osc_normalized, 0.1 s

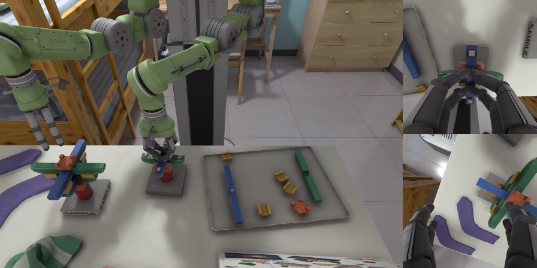R 447 -455 226, 0 0 -100, 92 39 0, 126, tips 18 -74 147, 18 74 147, -18 74 147, -18 -74 147. L 497 -143 141, 0 0 -100, -16 -99 0, 0, tips 19 4 145, 18 -5 146, -18 -3 145, -18 6 145. Base. Camera 1000 -44 688, -73 3 -69, 6 100 -3

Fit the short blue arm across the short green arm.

[0.002, -0.001, -0.002, 0.000, 0.000, 0.000, -1.00, 0.000, 0.000, 0.000, 0.000, 0.000, 0.000, 0.000, 0.000, 0.000, 0.000, 0.000, 0.000, 0.032, 0.055, 0.052, 0.001, 0.000, 0.014, 0.99, 0.000, 0.109, 0.056, 0.000, -0.134, 0.091, 0.000, -0.134, 0.094, 0.000, 0.128, 0.088, 0.000, 0.000, 0.000]
